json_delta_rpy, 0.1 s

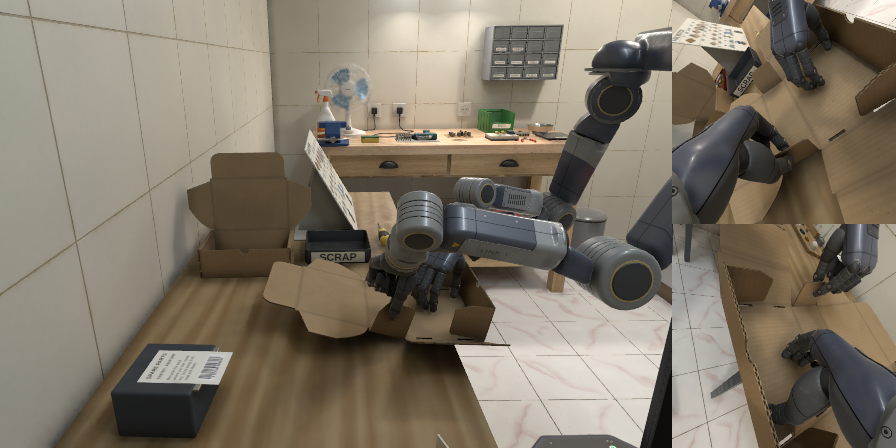R 474 -19 816, 2 1 -100, 72 70 2, 71, tips 15 6 125, 20 90 125, 4 94 124, -12 92 122, -27 93 108. L 598 119 866, 17 0 -99, 2 100 0, 0, tips 14 -40 124, 17 -53 125, 6 -44 65, -10 -40 58, -22 -40 53. Base. Camera 699 874 1289, 0 -95 -32, -100 1 -1

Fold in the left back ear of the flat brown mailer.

{"right": {"grip": 0.76}, "left": {"position": {"x": -4.4, "y": -0.4, "z": 0.9}, "rotation": {"roll": 0.0, "pitch": -1.1, "yaw": 0.0}, "grip": 0.01}}
